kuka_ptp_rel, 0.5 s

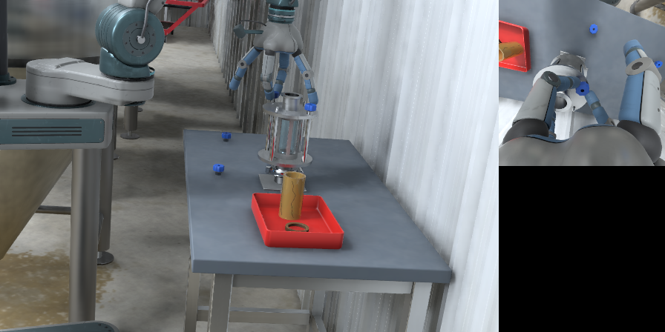R joints 44 -52 11 110 0 59 -38, 528 -65 211, 1 0 -100, 69 72 1, 20, tips 0 -18 157, 98 0 156, 0 21 157, -97 0 156. Torso joints 586. Camera -151 -1603 577, 36 88 -31, 93 -35 10

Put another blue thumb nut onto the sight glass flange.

PTP_REL {A1 -0.05, A2 0.04, A3 0.24, A4 0.05, A5 0.01, A6 -0.27, A7 0.00}
GRIP(37.2)
SET_thumb({thumb_x 0.0, thumb_y -20.1, thumb_z 4.5})
SET_index({index_x 7.9, index_y 0.0, index_z -3.9})
SET_middle({middle_x 0.0, middle_y 23.4, middle_z 6.7})
SET_ring({ring_x -7.9, ring_y 0.0, ring_z -3.9})
